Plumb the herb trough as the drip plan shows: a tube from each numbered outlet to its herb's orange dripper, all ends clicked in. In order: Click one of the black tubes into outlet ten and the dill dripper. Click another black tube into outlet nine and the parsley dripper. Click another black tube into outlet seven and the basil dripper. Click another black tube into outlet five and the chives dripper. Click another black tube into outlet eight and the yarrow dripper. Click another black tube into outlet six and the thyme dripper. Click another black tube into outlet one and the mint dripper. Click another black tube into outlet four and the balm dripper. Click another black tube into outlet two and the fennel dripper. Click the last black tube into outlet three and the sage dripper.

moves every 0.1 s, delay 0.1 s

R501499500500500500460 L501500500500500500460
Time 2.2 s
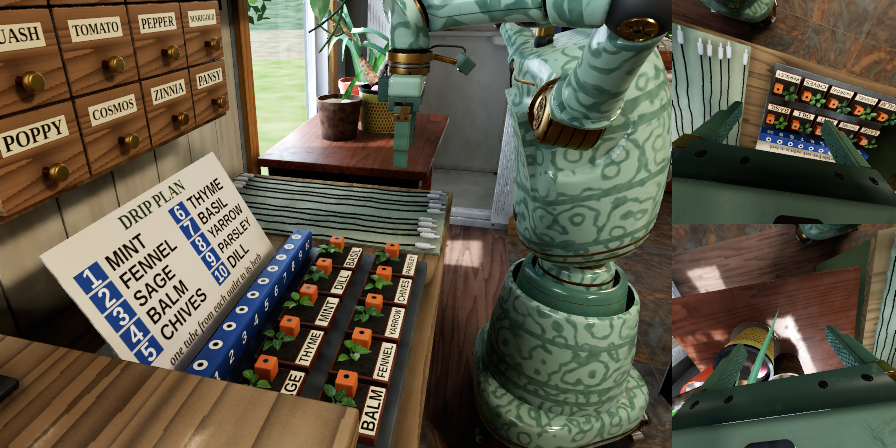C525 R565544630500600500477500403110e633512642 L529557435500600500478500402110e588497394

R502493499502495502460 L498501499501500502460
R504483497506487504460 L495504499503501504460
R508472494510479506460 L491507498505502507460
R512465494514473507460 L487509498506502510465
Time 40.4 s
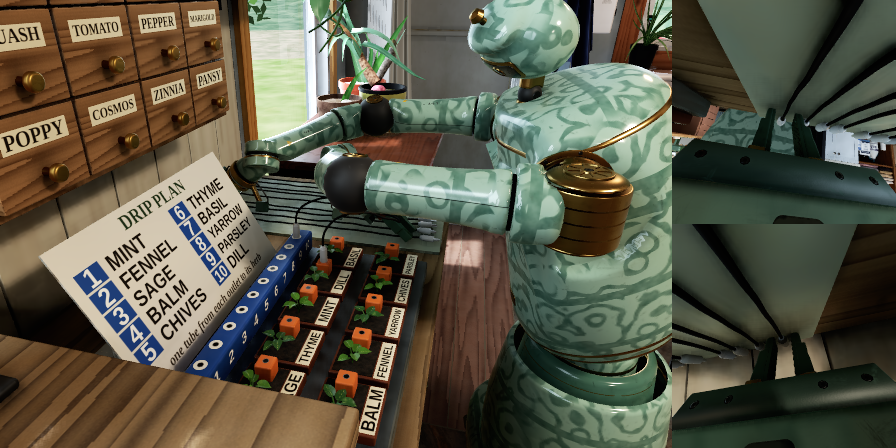C525 R421613509429568519475500403021e525561528 L542615475569568476533500594025e508561417

L506499498
L509500496500499500500
L512500496
L513500496
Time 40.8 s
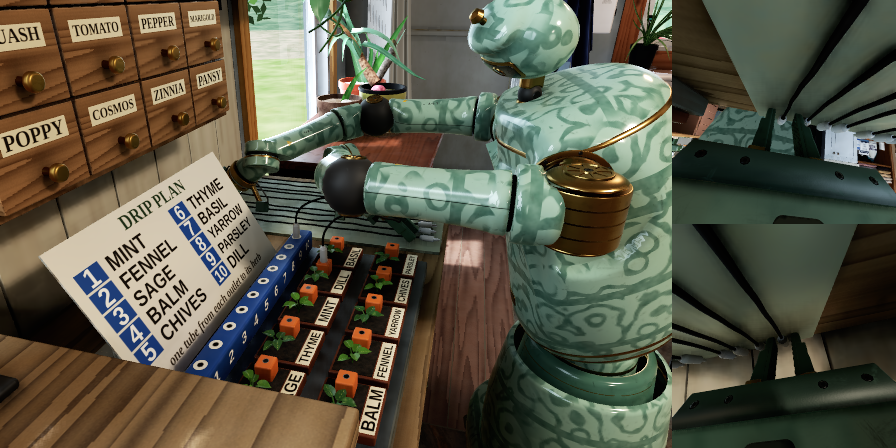C525 R421613509429568518475500403021e525561528 L545615474569568476532500595025e507562415

L513500496
L510500496
L507501497
L504501499
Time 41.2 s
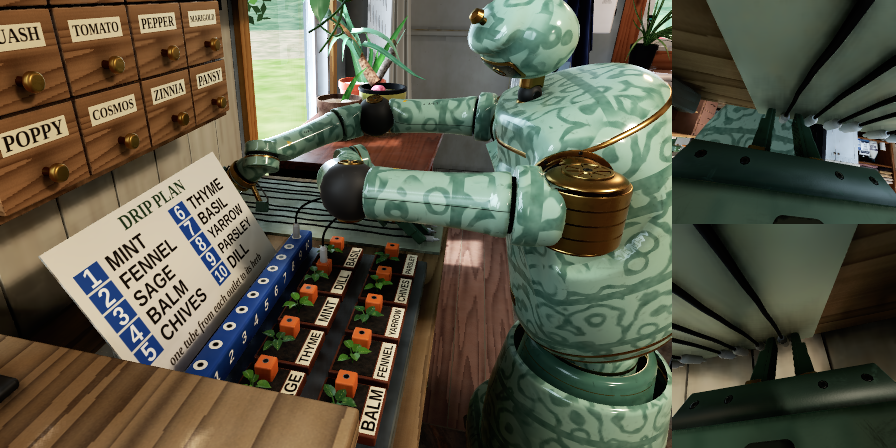C525 R421613509429568518475500403021e525561528 L549615472569568477532500595025e507563414

L502501500
hold
hold
R500500500500500500479 L500501500500500500475
hold
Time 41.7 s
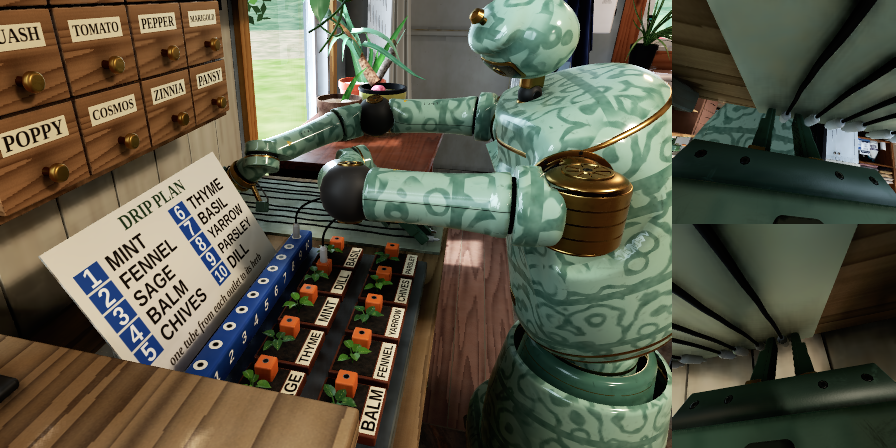C525 R421613509429568519475500403021e525561528 L550615472570568476532500595025e507563414

hold
hold
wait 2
R504494499 L500489500
R509488497 L499475501501501502500
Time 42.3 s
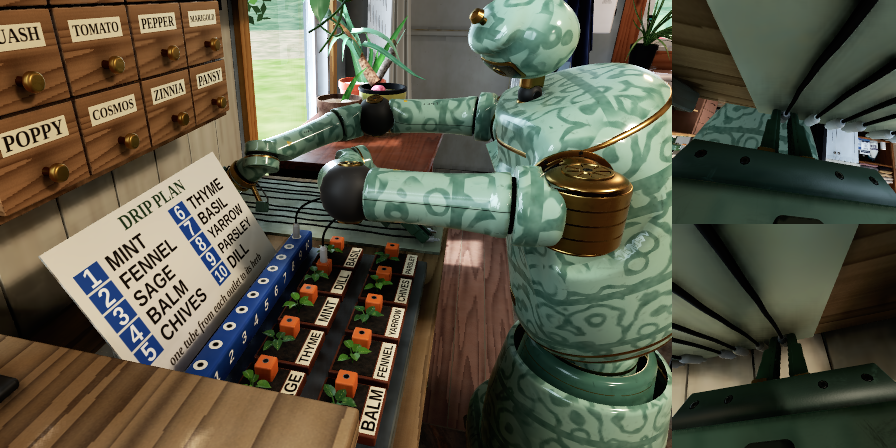C525 R421613509429568519475500403011e525561527 L550615472570568476532500595012e507563414

R519480494 L496460501505505507500
R529478491498501500500 L494451502509509513500
R534480490490507498500 L493453502511512518500
R534484490481514495500 L491461501512514520500
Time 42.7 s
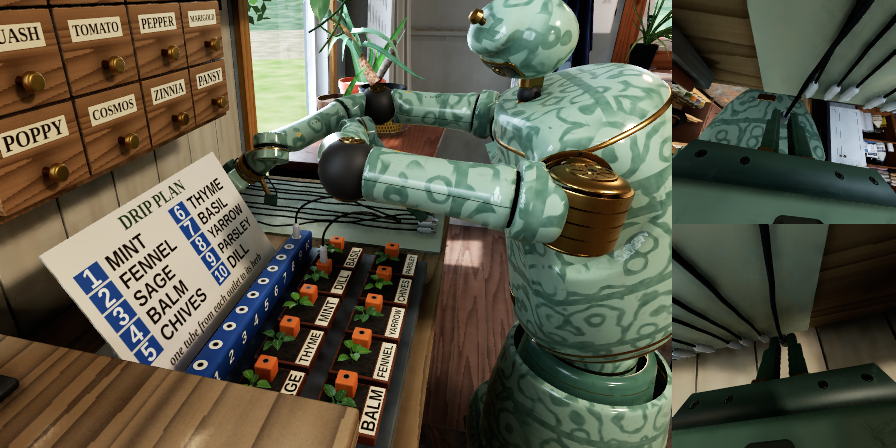C525 R429607506429568518475499403011e527555534 L548600473561576477538497592012e507551413

R529487490475519494500 L490470501512513518500
R525490491473521494500 L490476500511512516500
R523492491472521494500 L490482499509511515500
R521492492471522494500 L489484499509510515500
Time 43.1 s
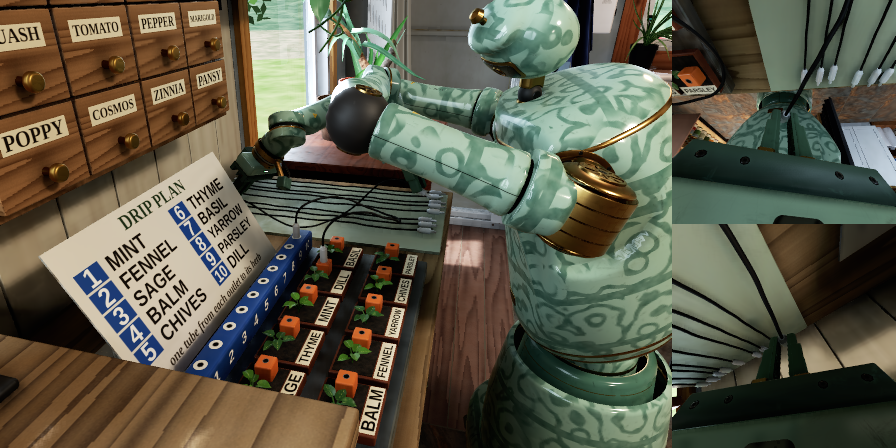C525 R441602502437577511451472417011e531551542 L543587473535592483556494582012e510534411

R519492492471522494500e507511514 L488486499509510514500
R518492491472522494500 L488487498509509513500
R517492491472522494500 L487489497508509513500
R515491491472521494500 L486490496508509513500
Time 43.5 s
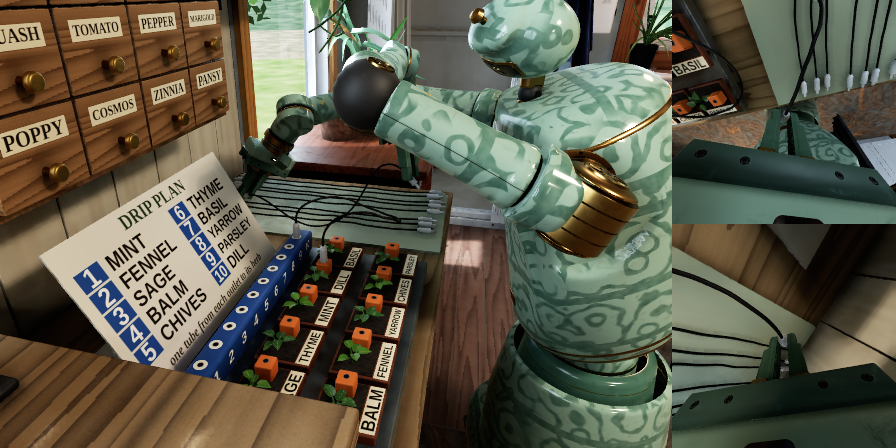C525 R449599498444583496427449454011e534555548 L538581473514599493569496572012e512525406

R514491491471521494500 L485490496508509513500
R514491491471521495500 L484491495508508513500
R513490490472521495500 L483491495508508513500
R511488489472521494500 L482492494508509512500
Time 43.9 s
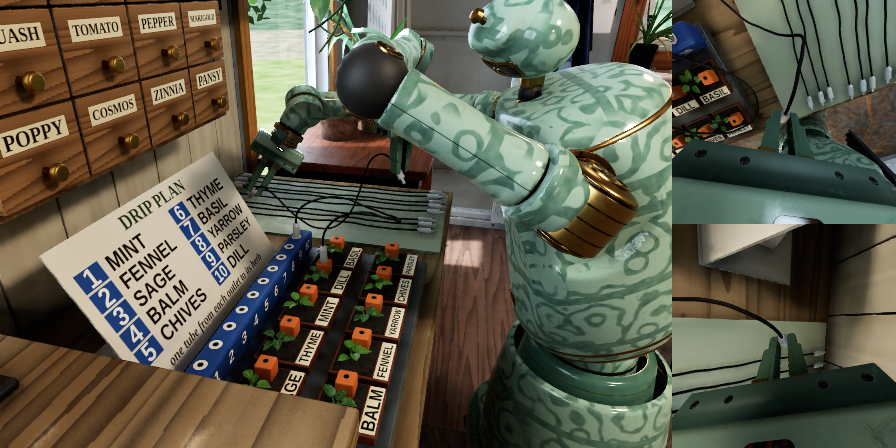C525 R455595494446582479416446503011e538560554 L531577472495600504578501563011e513520399

R509487488472522494500 L480493492508509512500
R508486489472522494500 L479493491507508512500
R506484488472521495500 L477494490507508512500
R504482487472521495500 L474494489508508512500
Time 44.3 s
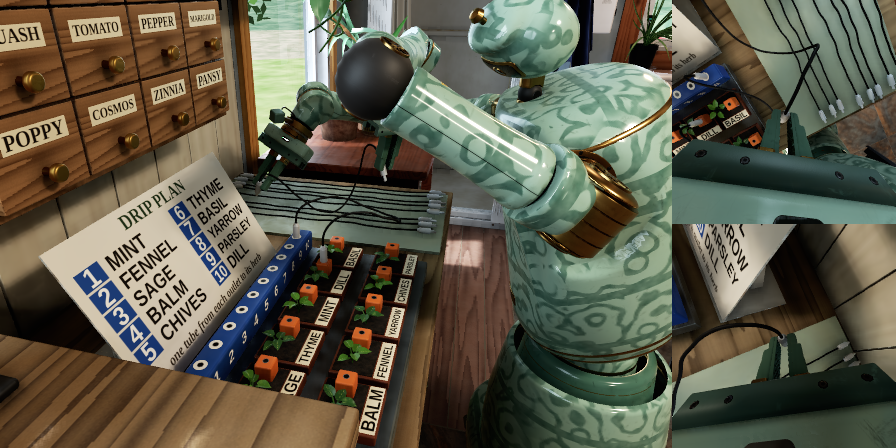C525 R459590489443574464421463549011e542567557 L523574469479596518585509552011e513518389

R500479485471522495500 L469495485508508512500
R497475484472521495500 L465495483507507512500
R494473484475519495500 L463496481507507511500
R492473485479516496500 L464497481506506509500
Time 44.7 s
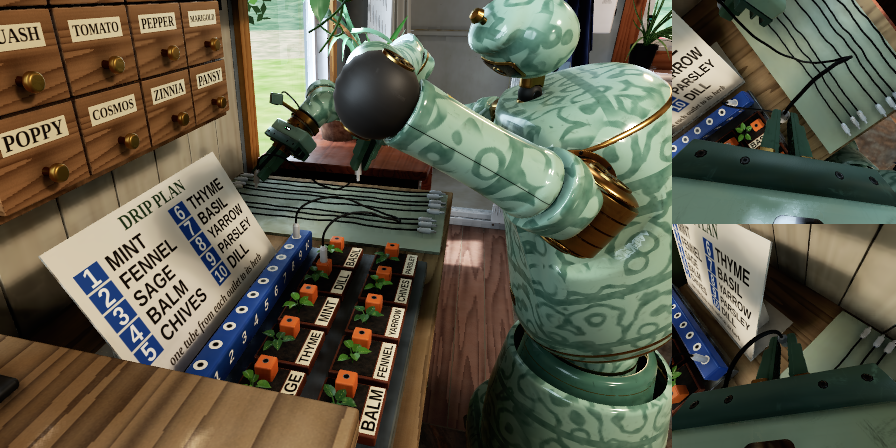C525 R459580483434560455443499582011e542575555 L508571462465588533588519543011e512522370

R491477488485511497500 L470498483504504507500
R492482493490507499500 L479499488502503505500
R496490497495504500500 L489499494
L497499498501500501500
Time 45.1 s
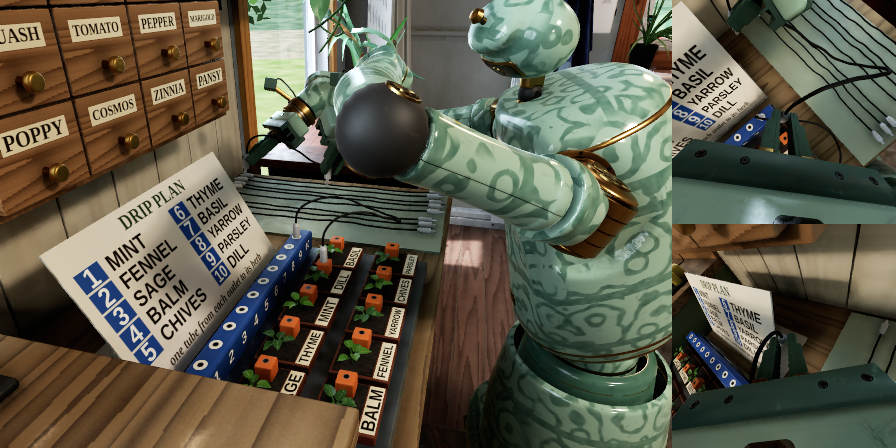C525 R455571478429553454456518588011e539575551 L496571456460583540589525538012e513527361

R501499499
hold
hold
hold
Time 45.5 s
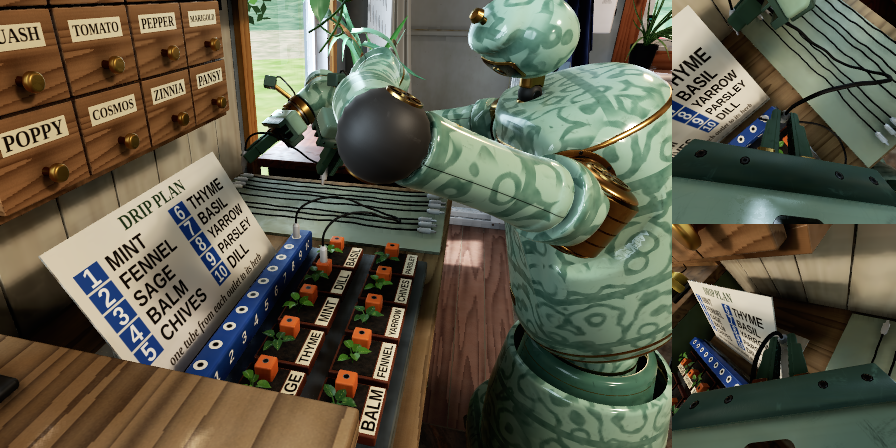C525 R455571478428552454457519588011e539575551 L496571456460582540589525538012e513527361

hold
hold
hold
B494503502
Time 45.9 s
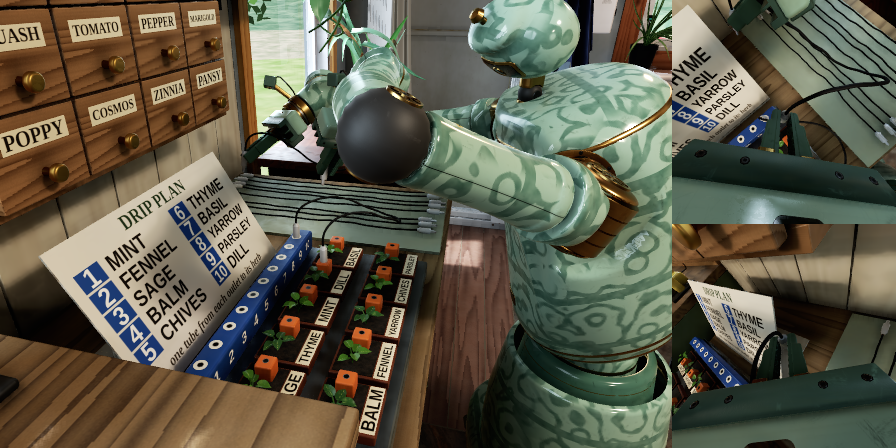C525 R455571478428552454457519588011e539575551 L496571456460582540589525538011e513527361

B481509506
B467515510
B457522512
L503498499 B451528510
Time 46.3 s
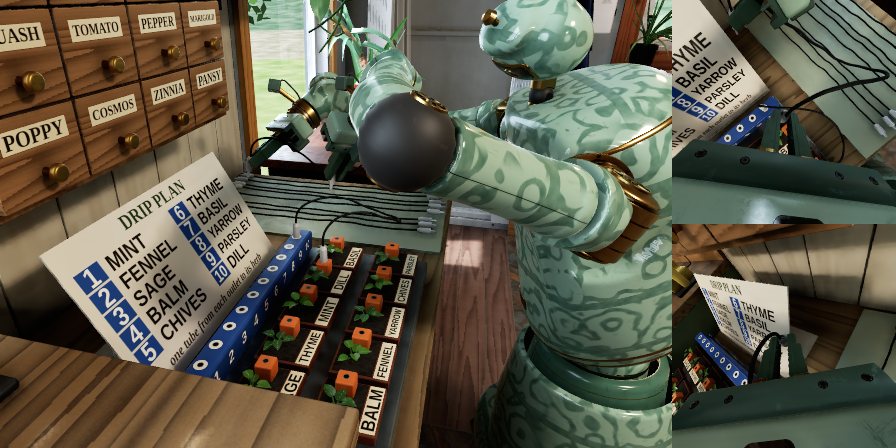C525 R460572470430553452455519587011e543575545 L502571449459582539588524541011e522527354

B449531510
B450525517
B456519517
B467512513
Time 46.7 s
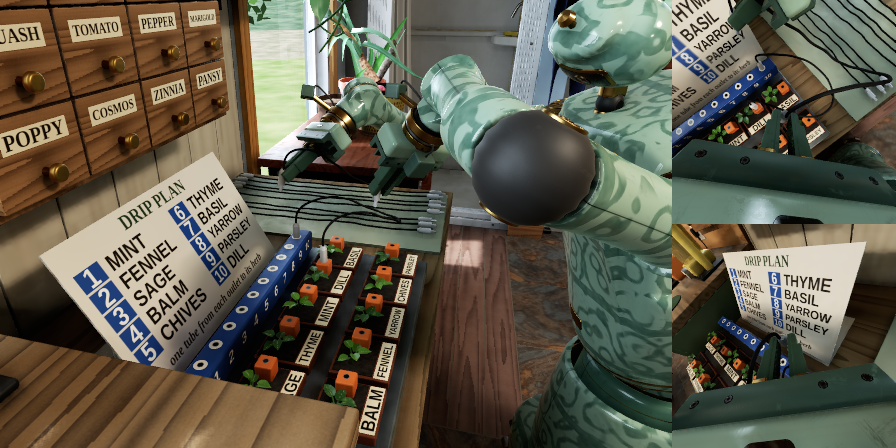C525 R479571449431553450452518586011e558575527 L521571430457582538586525544011e544527336

B482505508
hold
hold
hold
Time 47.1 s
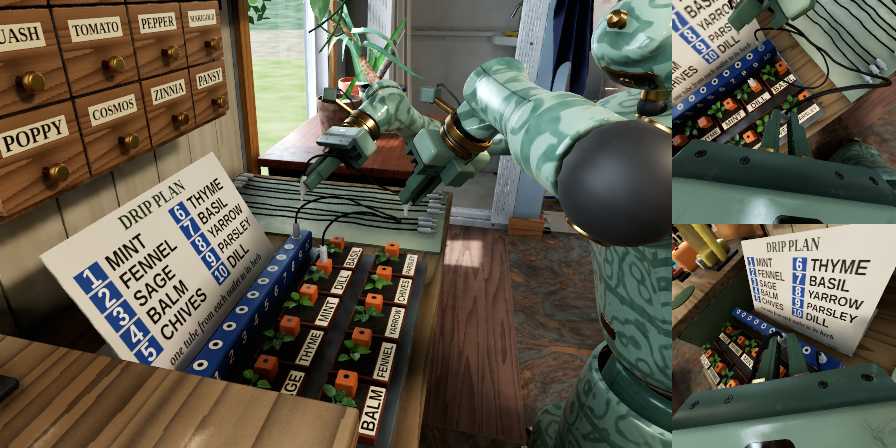C525 R487571441432552448450519584011e564575520 L529571422456582537585525546011e555527329

hold
hold
hold
hold
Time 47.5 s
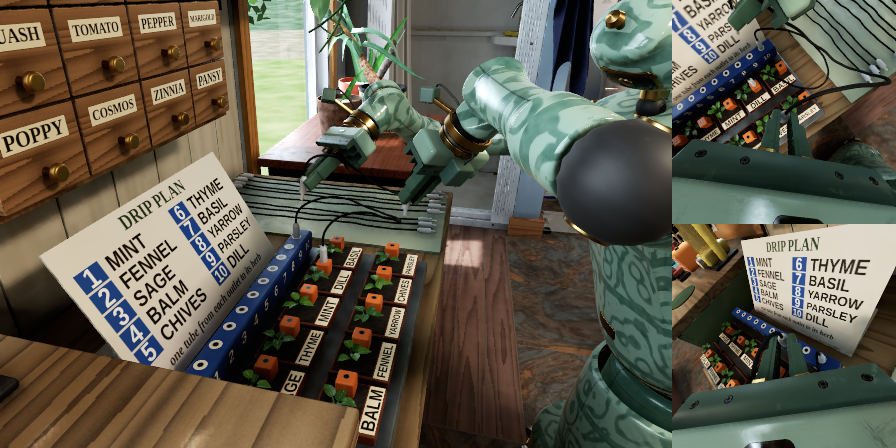C525 R487571441432552448450518584011e564575520 L529571422456582537585525546011e555527329

hold
R501500500 L501500501
R500504502503500499500 L502504507503500499500
R500509504507500497500 L502510513507500497500
R500515506513500494500 L502516517513500495500
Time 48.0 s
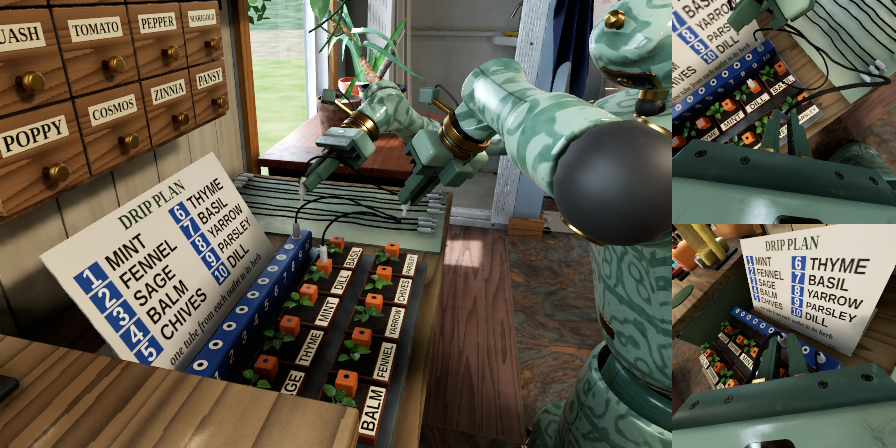C525 R487572441433554449450517585011e564575520 L529572424457582538585524546011e554528329

R501520507517500492500 L502521518517500493500
R501522505517500493500 L502524515517500493500
R501522504513500495500 L502524511513500495500
R501518502507500497500 L502519506507500498500
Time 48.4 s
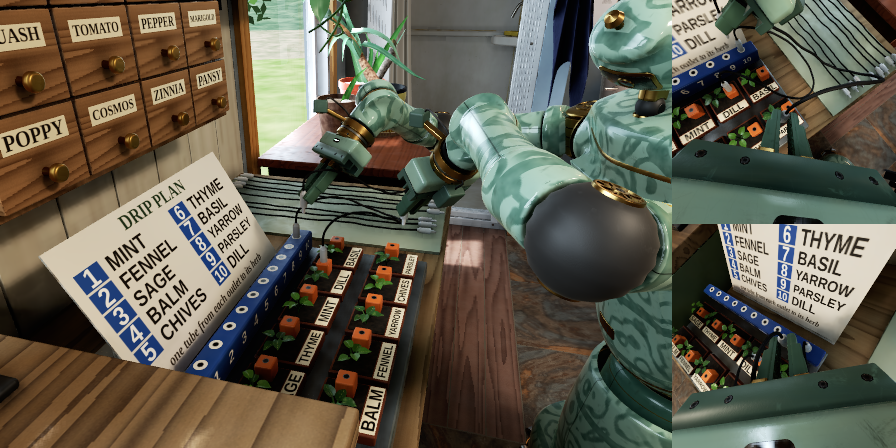C525 R487580444439569462451504587011e561569518 L530580431464576554587505549011e550541328

R501512501 L501513502503500499500
R501506500 L501507501
R501502500 L501503500
hold
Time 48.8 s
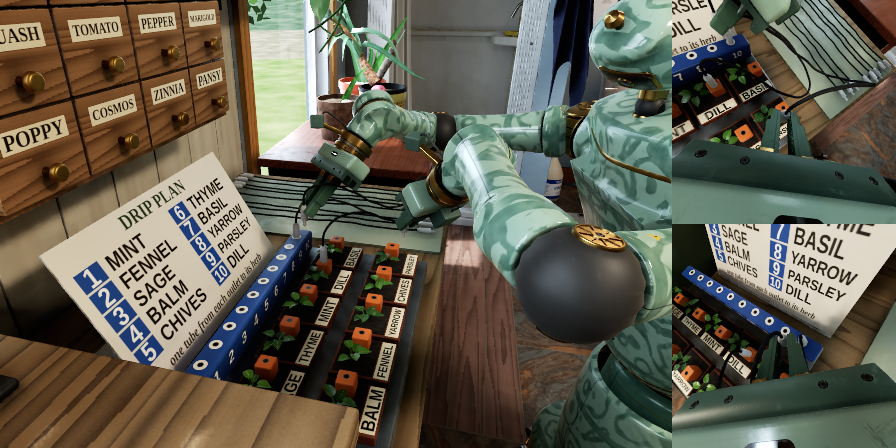C525 R487586444441573466451500587011e561569518 L531587432467573559587500549012e549547327

hold
hold
hold
hold
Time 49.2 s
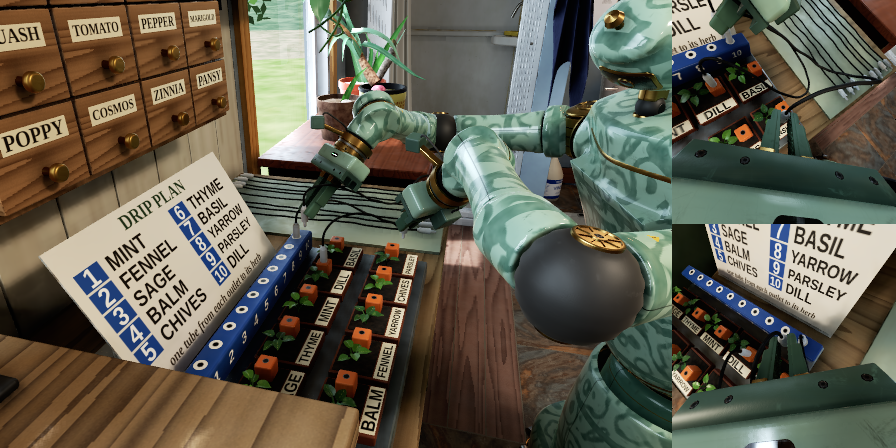C525 R487586444441573466451500587011e561569518 L531587432467573559587500549011e549548327

hold
hold
hold
hold
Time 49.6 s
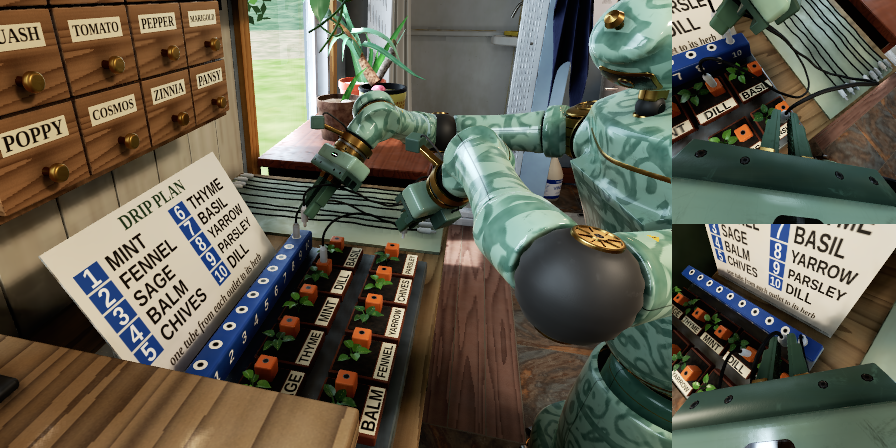C525 R487586444441573466451500587011e561569518 L531587432467573559587500549011e549548327

hold
hold
hold
R496501497 L498501504
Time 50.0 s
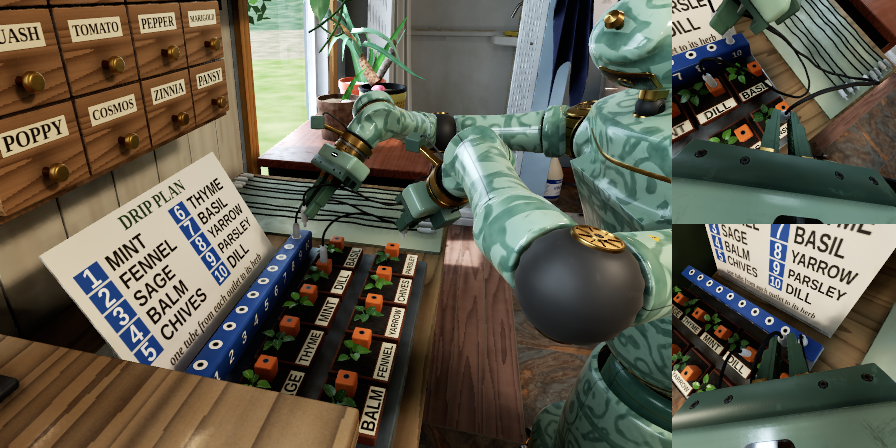C525 R487586444441573466451500587011e561569518 L531587432467573559587500549011e549548327

R492504494 L496503509
R487507492 L493506514
R486508491 L493508516
R488509492 L494509513
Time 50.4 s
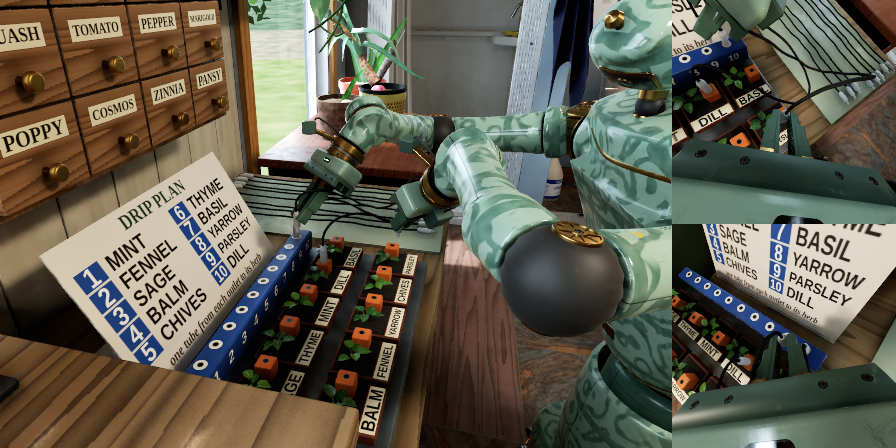C525 R482589441441573466451500587011e559570513 L528590438467573559587500549012e547549332

R492510494 L496510508
R497508497 L499509504
R500506499 L500506501
R501503500
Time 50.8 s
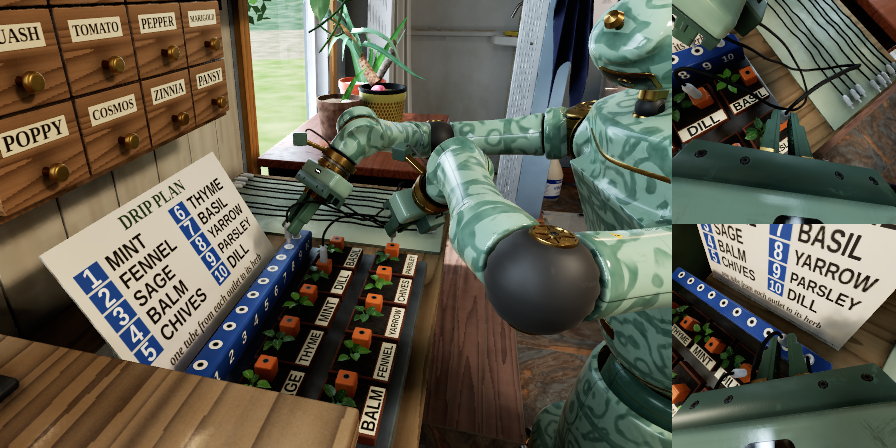C525 R479592440441573466451500587011e558572511 L527593440467573559587500549011e546551334

hold
L501500500
hold
hold
R501500500 L501500500
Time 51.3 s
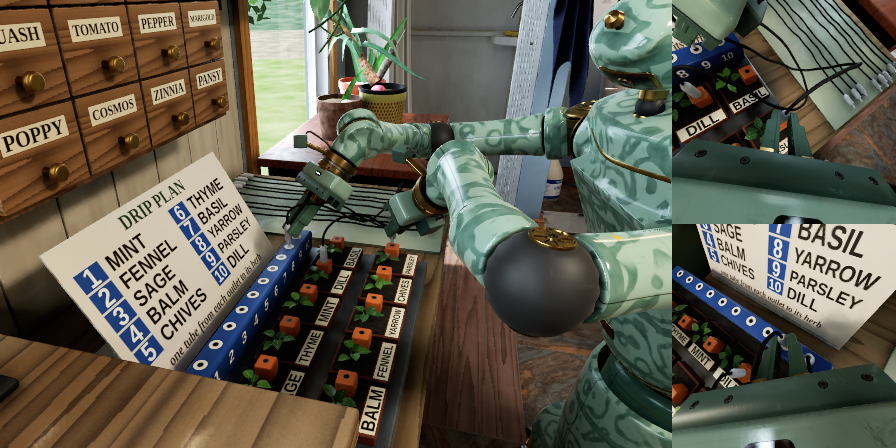C525 R480593440441573466451500587011e558572511 L527594440466573559587500549011e546552334

R501501501 L501501500
R501503501 L500503500
R501504500 L500505500
R501505499 L501505500
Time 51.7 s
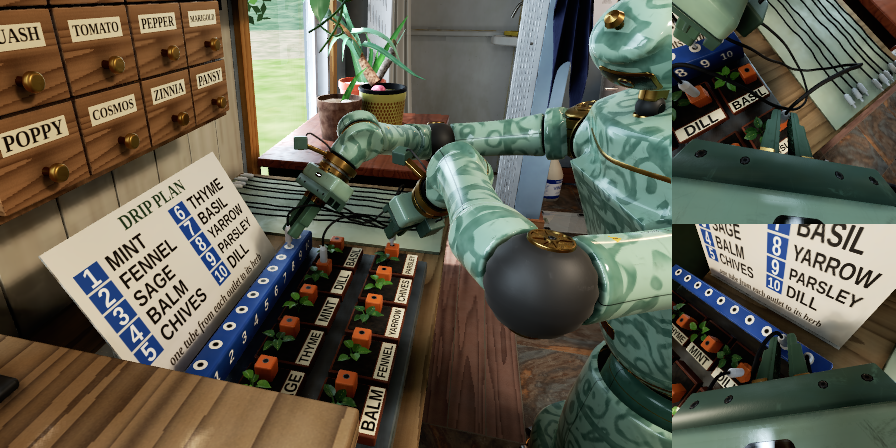C525 R480594440441573466451500587011e559573511 L527595440467573559587500549012e546552334

R501506500 L501505500
R500507500 L501507500
R500508500 L500508500e500500501
R500509500 L500509499
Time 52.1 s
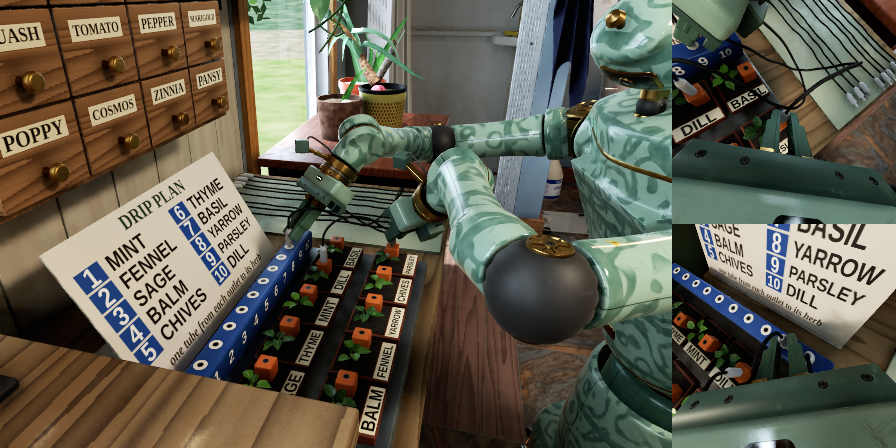C525 R480595440440572466451500587011e559574511 L527596440466572560587500549011e545554334

R500511500 L500510499
R500513500501500498500 L500512499
R500515500 L500514500
R500516500 L500512500
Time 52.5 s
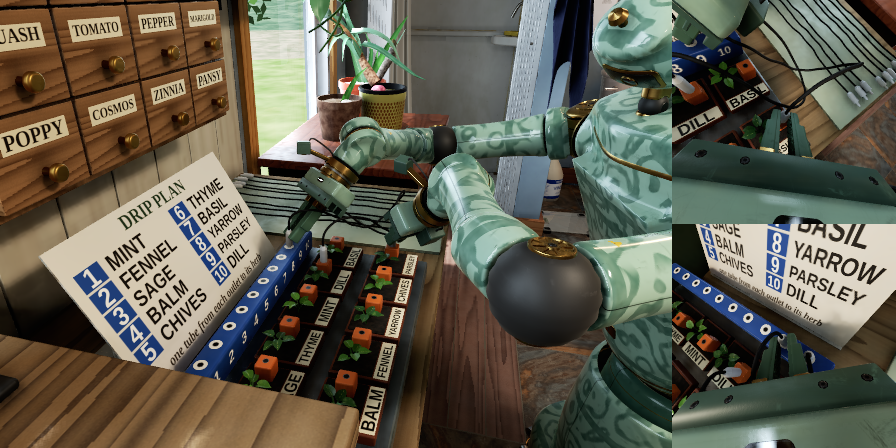C525 R480596440439571466450499587011e560575512 L527598440466572561587501549012e546554334

hold
R500512500
hold
hold
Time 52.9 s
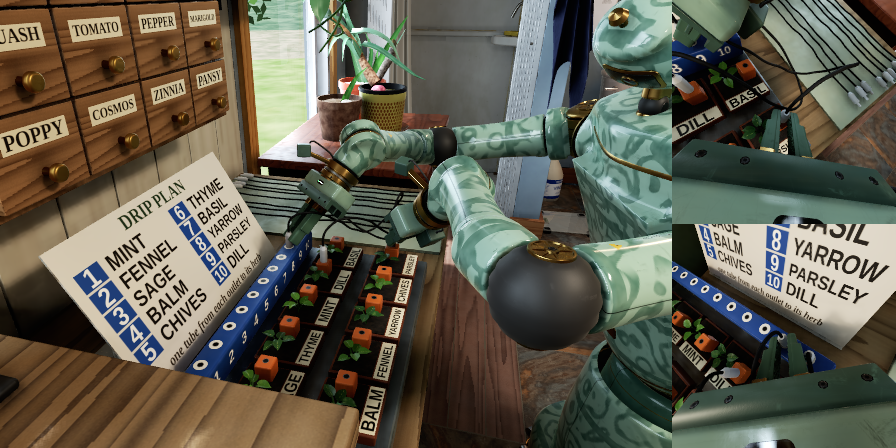C525 R480597440439571466451499587011e560576512 L527598440465571561587501549011e546555334

R500507500 L500506499
R500502500 L500502500
R500499500 L500499500
R501497500 L500498500
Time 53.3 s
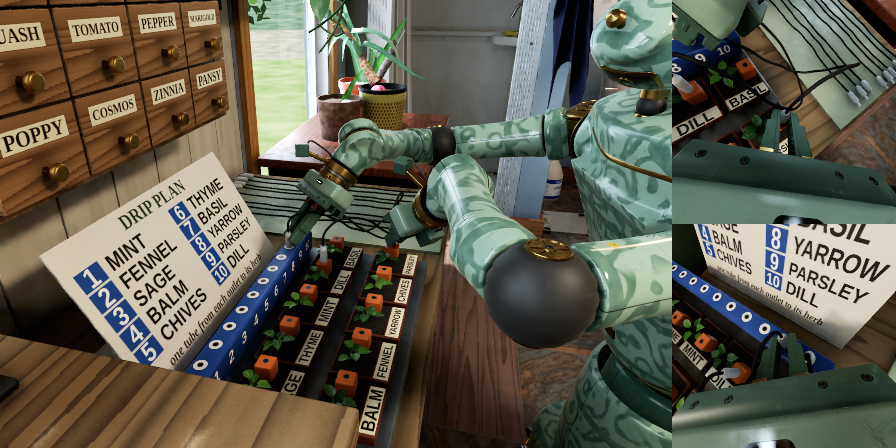C525 R480597440440573466450500587011e559575511 L527598440466573560587500549012e545554334

hold
hold
hold
R501499500
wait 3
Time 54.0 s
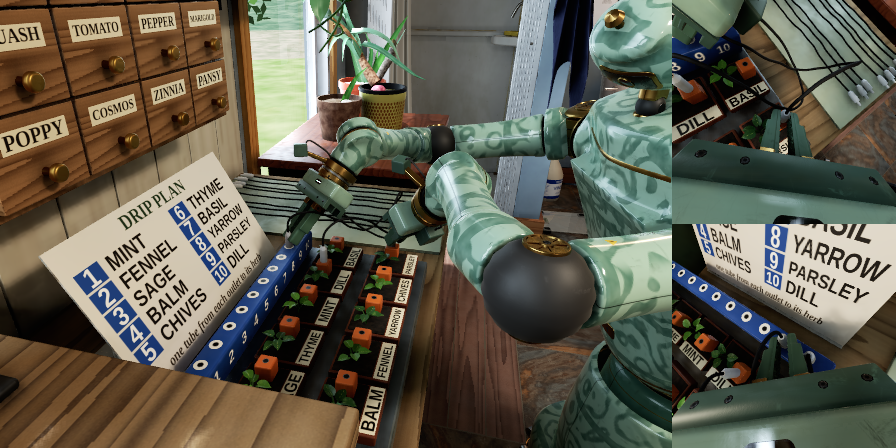C525 R480597440441573466451500587011e559574511 L527598440467573559587500549011e545554334

hold
hold
hold
L500498499
R501499500500500500510 L500498499500500501510
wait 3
R501498501 L501498499
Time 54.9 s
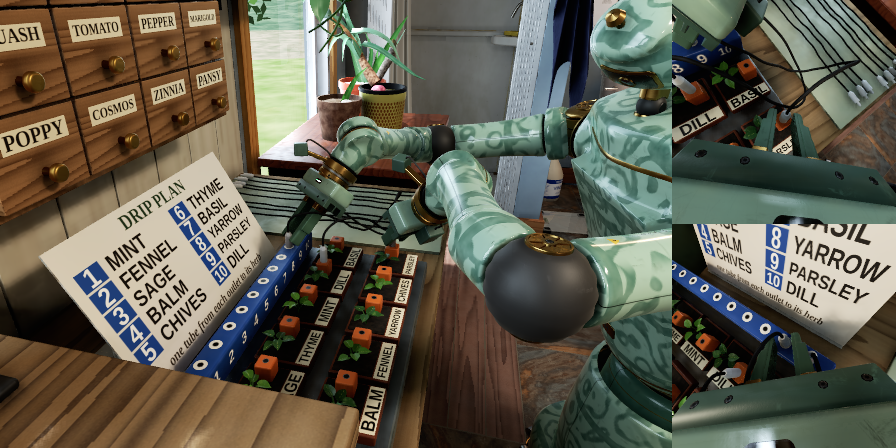C525 R480597440441573466451500587021e559574511 L527598440466573559587500549021e546553334

R505487502 L504488496
R509474504 L507476492500499499500
R515459506500499500500 L512461488499499498500
R519452507501498500500 L515453485497498495500
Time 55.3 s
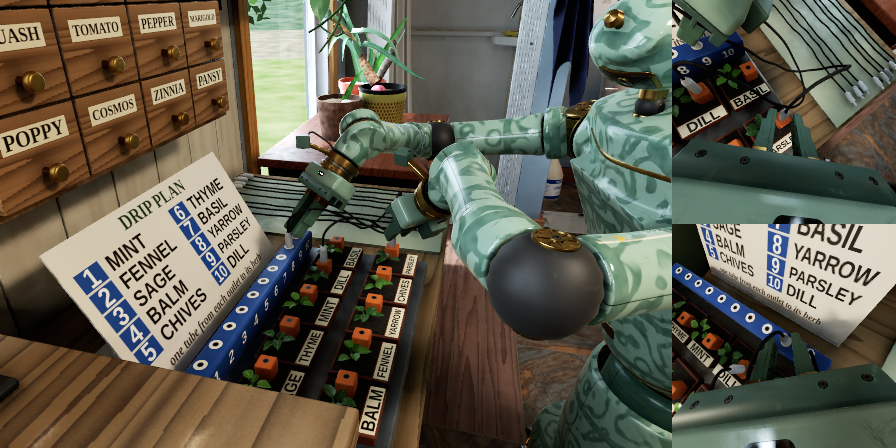C525 R481592441441573466451500587021e559571512 L528593438466573559587500550021e546551332

R523454506503497501500 L520455485494496492500
R524463504504496501500 L522463487492495489500
R520475501504497500500 L520475491493496491500
R515486499 L517486494495498494500
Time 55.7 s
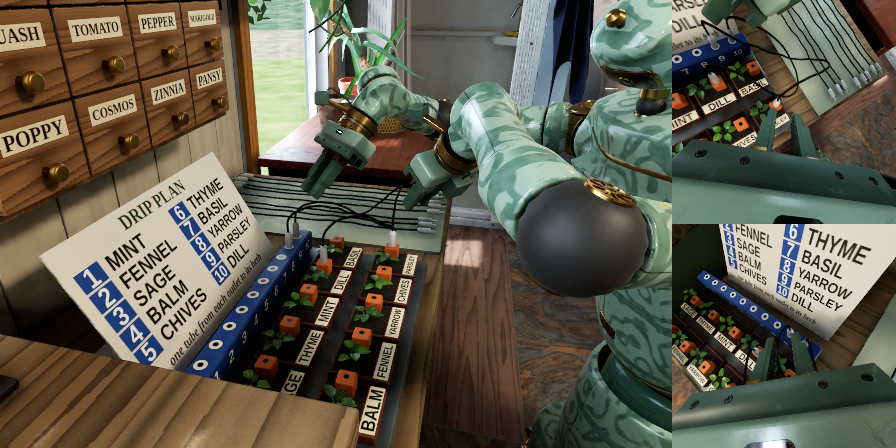C525 R490574443441574467447496585021e560560517 L535575432471580552584495555021e550537331

R509494499501499500500 L510495497
L503498499499500499500
hold
hold
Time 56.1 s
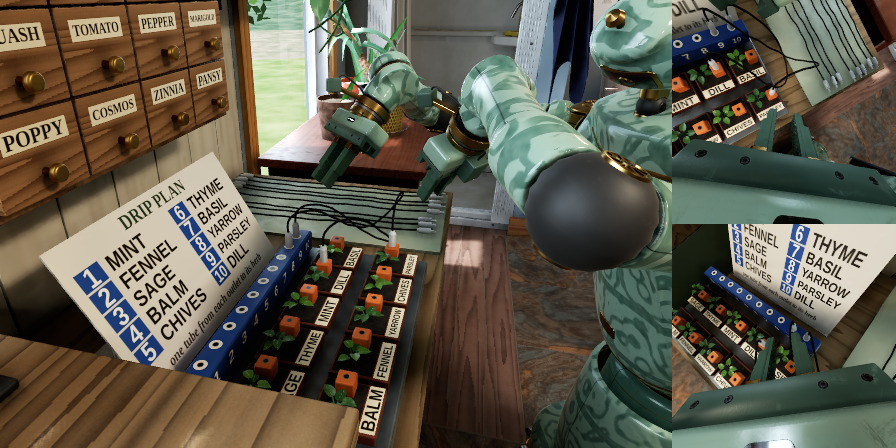C525 R494570443442574467446495584021e561557518 L539572430474584548582493556021e551534331

hold
hold
B502499500
B504497499
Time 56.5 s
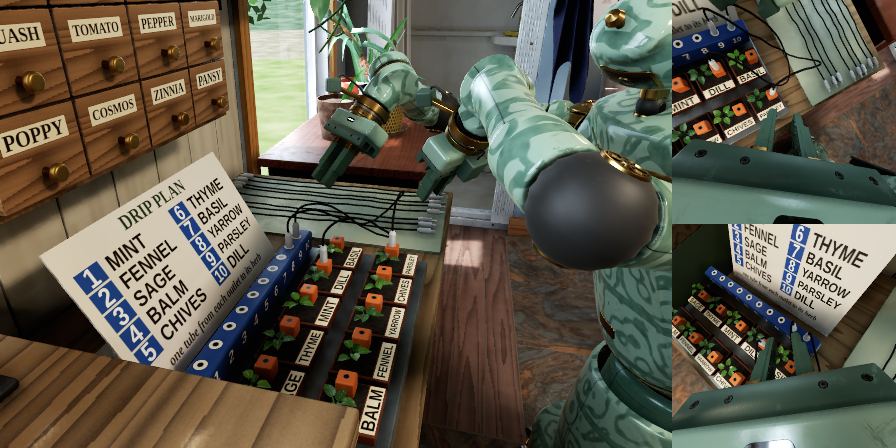C525 R494570443442574467446495584021e561557518 L539572430474584547582493556021e551534331

R500500500 B505495499
B506493499
B509492499
B510491498
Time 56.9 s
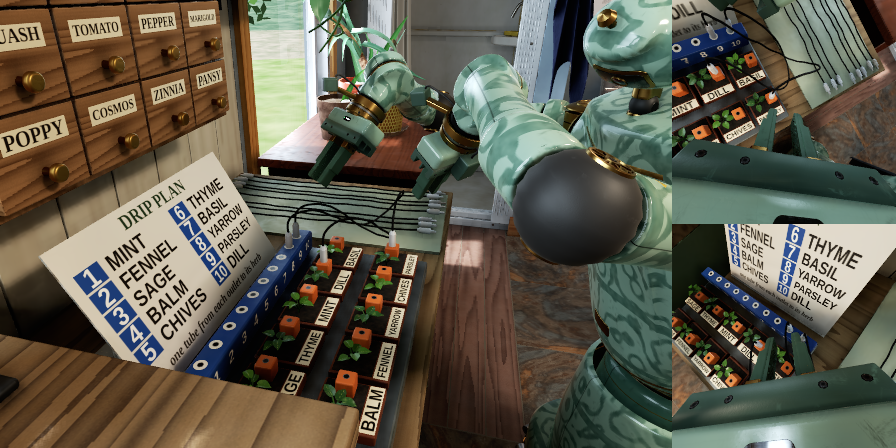C525 R492570446442574467446495584021e558557522 L537572433474584548582493556021e548534335

B512489498
B513488498
B514487497
B515486497
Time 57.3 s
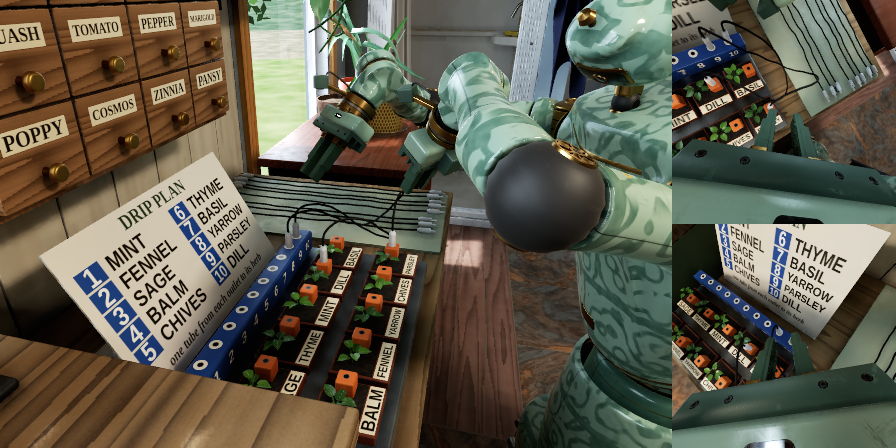C525 R488570451441574468447495584021e555557526 L533572438475584548583493556021e544534339

B516486497
B517485497
B517484497
B518484497
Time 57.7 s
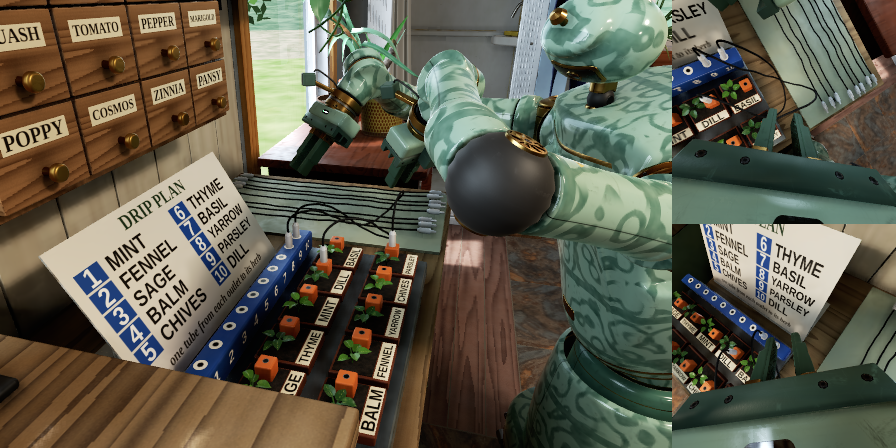C525 R482570459441574468447495585021e550557533 L527572446475584548583493555021e537534347

B518484497
B517484497
B517485497
B517485497
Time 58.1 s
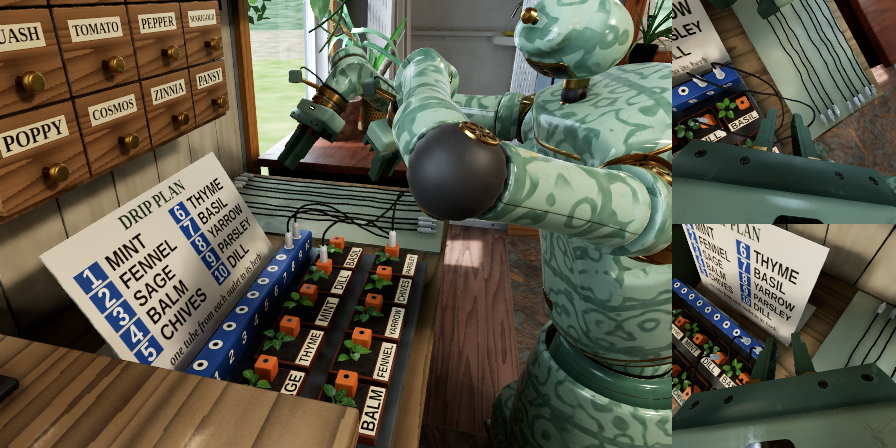C525 R476570468441574469448495585021e544557542 L520572454476584548584493554021e529534355

B516485497
B515486497
B514488497
B512489498
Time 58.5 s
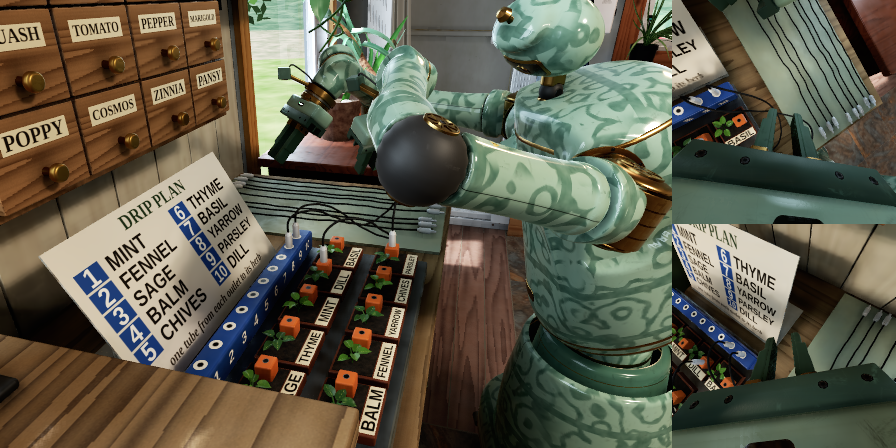C525 R470570477441574469449495586021e539557550 L514572463476584548584493554021e523534363

B511490499
B510491498
B508492498
B506494499
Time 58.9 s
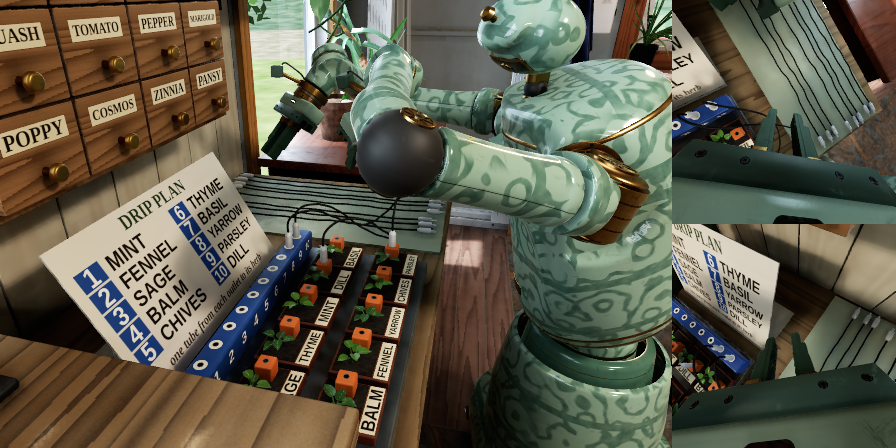C525 R466570483440574470449495586021e535557555 L510572468476584548584493553021e518534369

B505496499
B503497500
hold
hold
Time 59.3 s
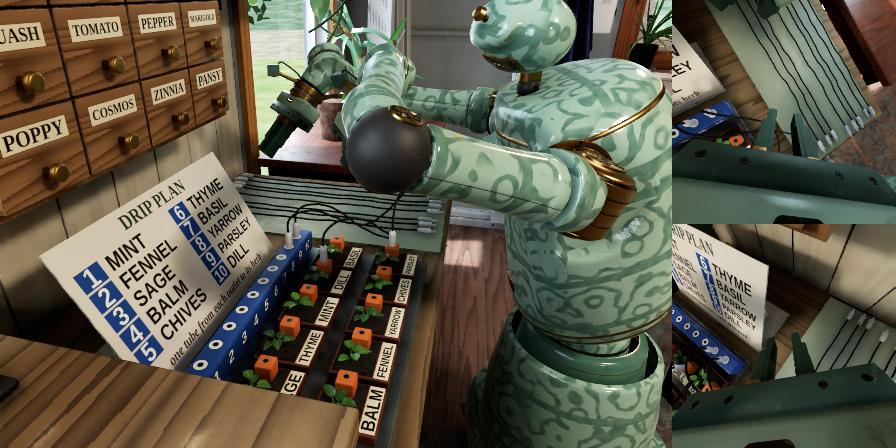C525 R464570485440574470450495586021e534557558 L508572471476584548585493553021e516534372

hold
hold
hold
hold
R504508505505496501500 L510500503498499498500
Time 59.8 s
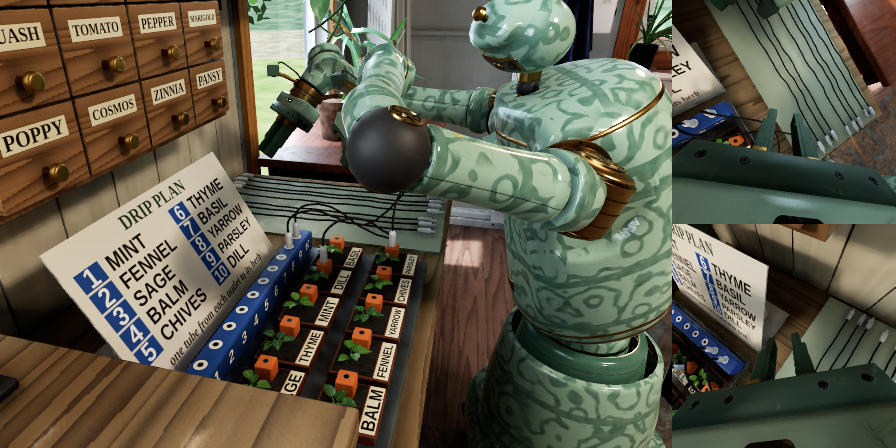C525 R464570485440574470450495586021e534557558 L508572471476584548585493553021e516534372

R507518511510490501500 L519501506496498495500
R507525517517484502500 L526502509494496492500
R504526519522480503500 L528503509492495490500
R499524519525477503500 L528504508491495489500
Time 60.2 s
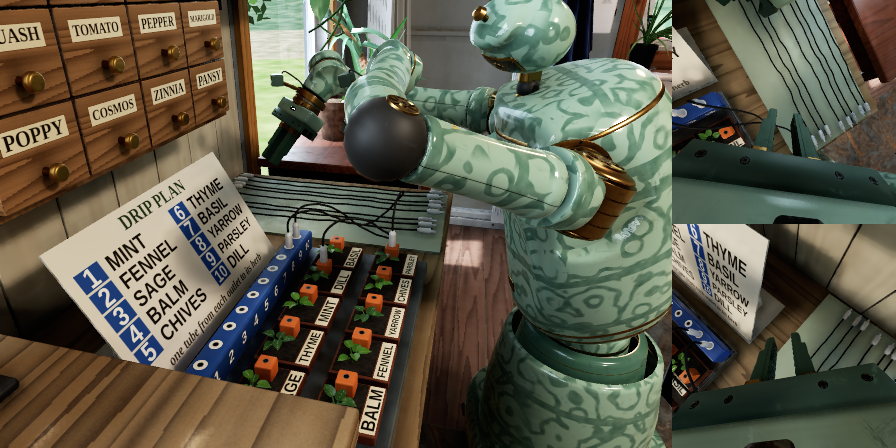C525 R466577489443578473439482577021e536558561 L515572473480588543582491556021e515531377

R495521517526475503500 L526506507490494488500
R491517516527475503500 L523506506490494488500
R489514515527475503500 L521507506490494488500
R487512513527476504500 L519507505491494488500
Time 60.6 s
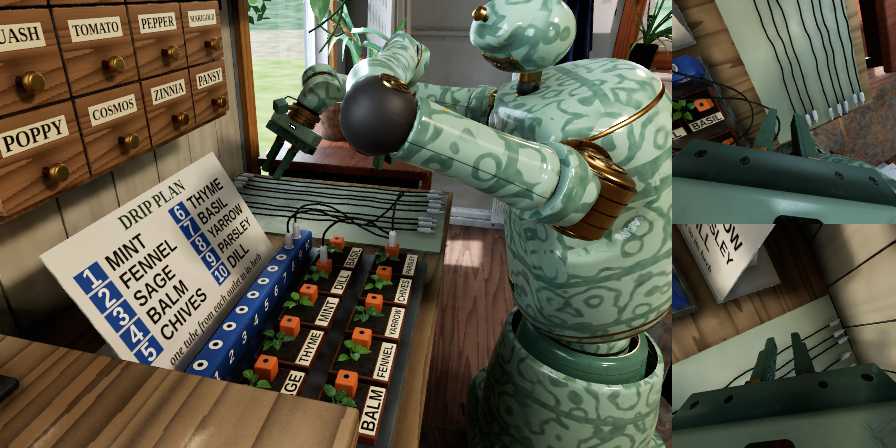C525 R464586497448584484419457539021e536554562 L526575476493595529575486565021e514528389

R485511513527475504500 L518508505491494487500
R483509512527475504500 L516508504490494487500
R483508511526476503500 L515509504490494487500
R481507511526476503500 L515509504490494487500
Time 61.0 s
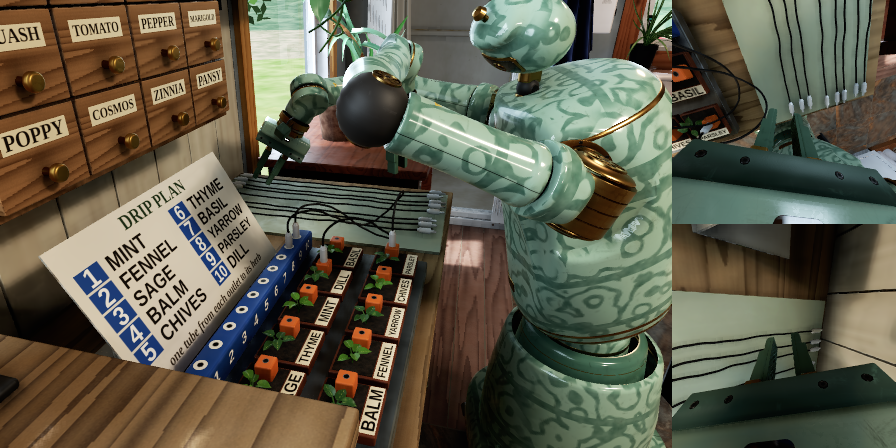C525 R457591503447585499416448489021e534549558 L533578478508599515566484574021e513528398

R479506511527475504500 L514510504490494487500
R478506510527475504500 L513511504490493486500
R477506510526475504500 L513512503489493486500
R476506509526475504500 L513513503489493486500
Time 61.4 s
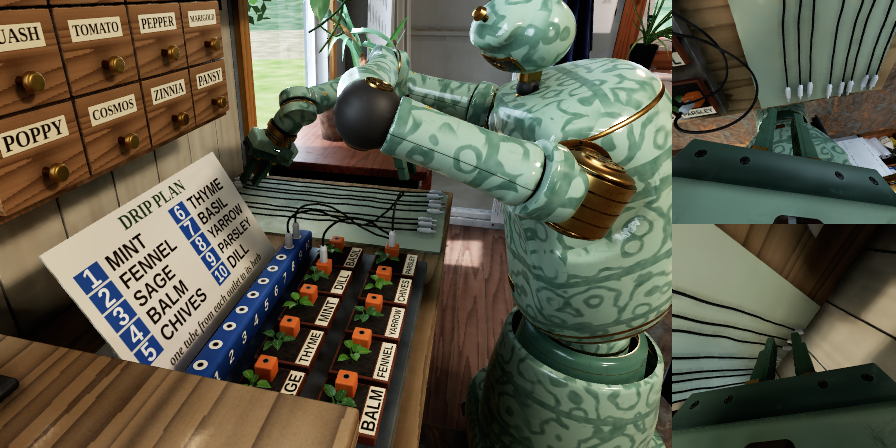C525 R447595508441580513433461436021e531546551 L540583479529596500553484583021e512534408

R474505510527475504500 L513515504488493485500
R470505510527476504500 L512518503487492483500
R467507511525477503500 L512522503486491482500
R465508511516485502500 L511527503485490481500
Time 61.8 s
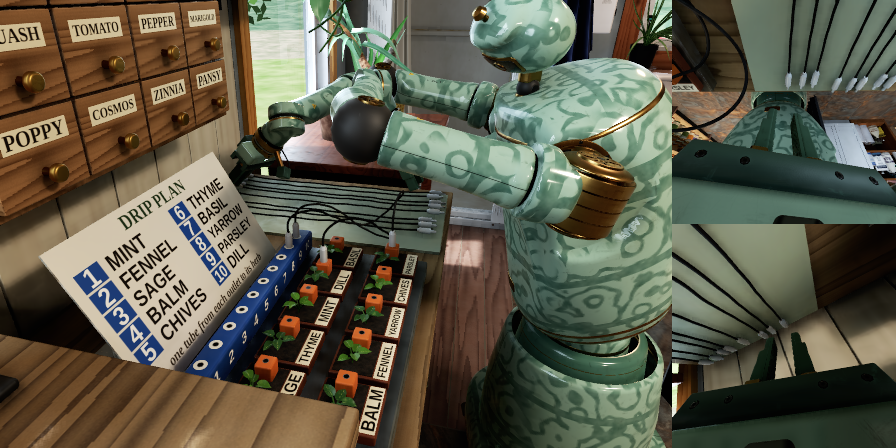C525 R435598513432571520463491407021e528547545 L545591481551585487540490591021e511544416

R466508510506494502500 L510529503486491482500
R475508507501498501500 L507525501491494488500
R486506504 L505518500496497494500
R494502502 L503511500498499498500
